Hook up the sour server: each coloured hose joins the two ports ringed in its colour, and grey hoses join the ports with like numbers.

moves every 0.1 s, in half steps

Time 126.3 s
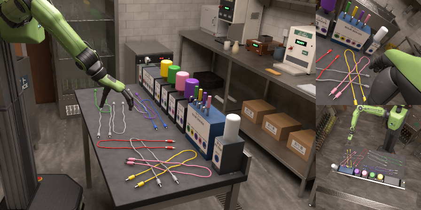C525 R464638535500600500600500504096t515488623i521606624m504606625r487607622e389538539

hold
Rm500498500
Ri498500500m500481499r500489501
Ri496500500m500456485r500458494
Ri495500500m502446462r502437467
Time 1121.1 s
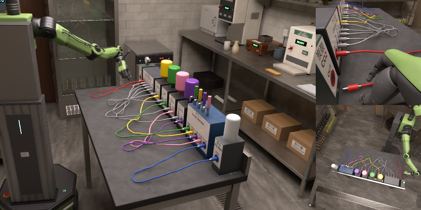C525 R455699782551586499490505401017t515524624i515570625m507543574r490540566e397643747

R503500499500498500500
R512498496499492497500
R523498491498486492500
R529498485499478487500
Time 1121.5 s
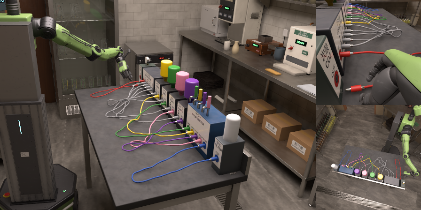C525 R458699782553585502495505400017t515524624i515570625m507543574r490540566e399644744

R530496484497472486500
R526496486494470487500
R519496489495468489500
R513498492495470489500
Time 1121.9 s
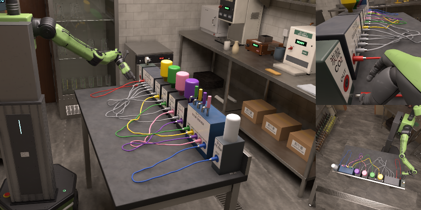C525 R464698779560579512518501402017t515524624i515570625m507543574r490540566e404648732

R507502493496472492500
R500512493496476495500
R499524494497480498500
R499534497499488502500
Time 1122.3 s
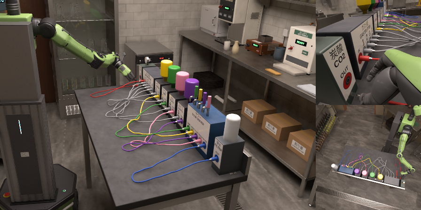C525 R465700778560577520535497406017t515524624i515570625m507543574r490540566e406650724

R500538500502494504500
R500536500504498505500
R500532500
R500524500503498502500
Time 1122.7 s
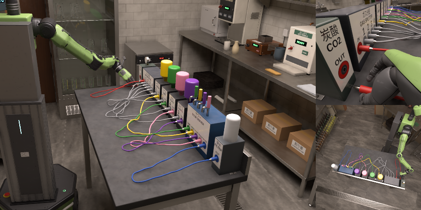C525 R465708778557579524539500408017t515524624i515570625m507543574r490540566e405652724

R500518500503498502500
R500510500
hold
hold
R500502500t500503500i500496500
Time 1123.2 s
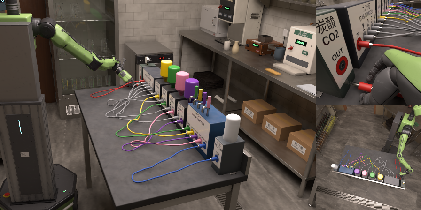C525 R465711778556579525539502408017t515524624i515570625m507543574r490540566e404653724

Rt500504500i500495500
Rt500504500
Rt500504500i500495500
Rt500504500i500495500
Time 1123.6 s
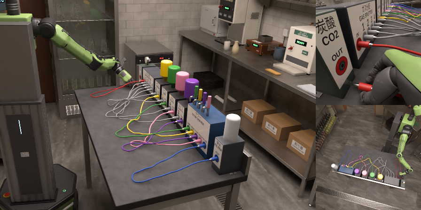C525 R465711778556579525539501408011t515529624i516566626m507543574r490540566e404653723

Ri500494500
Rt500503500i500494500
Rt500504500i501494500
Ri501493499
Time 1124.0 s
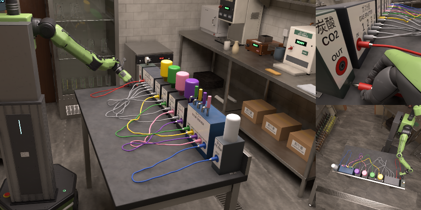C525 R465710778556579525539501408005t515532624i516560626m507543574r490540566e404653723

Rt500505498i501492497r500500499
Rt501513495i502486494m500500497r500500497
Rt502519493i503481492
Rm500500497r500500497
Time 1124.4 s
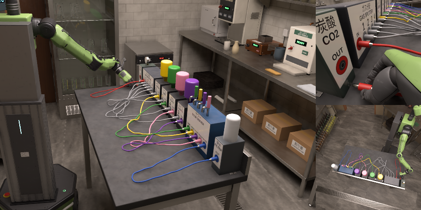C525 R465711778556579525539502408003t516533624i516558625m507543572r490540564e404653724

Rm500500497r500500497
Rm500500497r500500497
Rt501516495i502484494m500500497r500500497
Rt502518494i503482493m500500497r500500497
